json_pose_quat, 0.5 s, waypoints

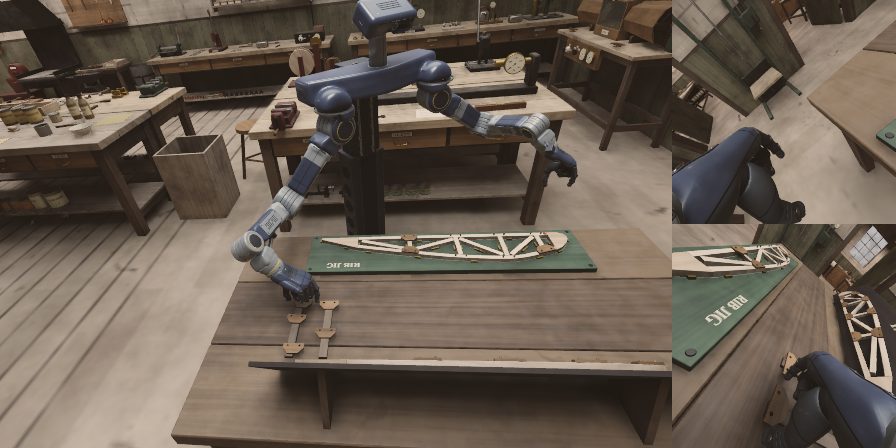R 367 -531 30, 0 0 -100, 63 78 0, 48, tips 15 4 124, 15 90 125, 6 43 74, -10 40 66, -22 39 60. L 481 443 109, 0 0 -100, -64 -77 0, 43, tips 15 -7 125, 15 -86 126, 6 -44 74, -10 -40 66, -21 -39 59. Base. Camera 1087 -735 807, -74 35 -58, 49 86 -10
{"right": {"position": [0.367, -0.531, 0.030], "rotation": [0.001, -0.334, -0.943, -0.001], "gripper": 0.048, "thumb": [0.015, 0.004, 0.124], "index": [0.015, 0.090, 0.125], "middle": [0.006, 0.043, 0.074], "ring": [-0.010, 0.040, 0.066], "little": [-0.022, 0.039, 0.060]}, "left": {"position": [0.481, 0.443, 0.109], "rotation": [0.002, 0.940, -0.341, 0.002], "gripper": 0.043, "thumb": [0.015, -0.007, 0.125], "index": [0.015, -0.086, 0.126], "middle": [0.006, -0.044, 0.074], "ring": [-0.010, -0.040, 0.066], "little": [-0.021, -0.039, 0.059]}, "base": [0.000, 0.000, 0.000]}

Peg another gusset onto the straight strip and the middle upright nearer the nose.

{"right": {"position": [0.366, -0.531, 0.018], "rotation": [0.000, -0.334, -0.943, 0.000], "gripper": 0.036, "thumb": [0.015, 0.012, 0.124], "index": [0.015, 0.081, 0.125], "ring": [-0.010, 0.040, 0.065], "little": [-0.021, 0.039, 0.060]}, "left": {"thumb": [0.014, -0.007, 0.125]}}
